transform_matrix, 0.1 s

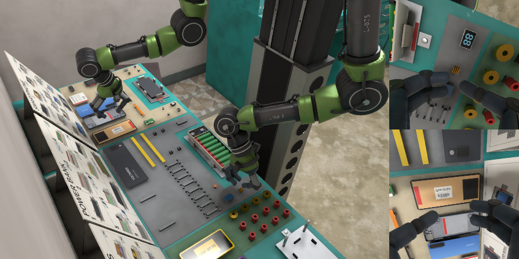R 417 -328 892, 14 0 -99, 99 1 14, 42, tips 0 -30 130, 12 29 131, -12 29 131. L 197 166 843, 0 0 -100, -24 97 0, 13, tips 0 15 129, 12 -14 130, -12 -15 130. Base. Camera 695 623 1670, -42 -61 -67, -83 56 2
right matrix: -0.007 0.990 0.141 0.417 1.000 0.007 0.003 -0.328 0.002 0.141 -0.990 0.892; gripper: 0.042; thumb: 0.000 -0.030 0.130; index: 0.012 0.029 0.131; middle: -0.012 0.029 0.131
left matrix: -0.971 -0.237 -0.004 0.197 -0.237 0.971 -0.001 0.166 0.004 -0.001 -1.000 0.843; gripper: 0.013; thumb: 0.000 0.015 0.129; index: 0.012 -0.014 0.130; middle: -0.012 -0.015 0.130
base: 0.000 0.000 0.000

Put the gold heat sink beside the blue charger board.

right matrix: -0.007 0.990 0.141 0.417 1.000 0.007 0.003 -0.329 0.002 0.141 -0.990 0.892; middle: -0.012 0.028 0.131
left matrix: -0.970 -0.242 -0.004 0.196 -0.242 0.970 -0.001 0.166 0.004 0.000 -1.000 0.833; middle: -0.012 -0.015 0.131
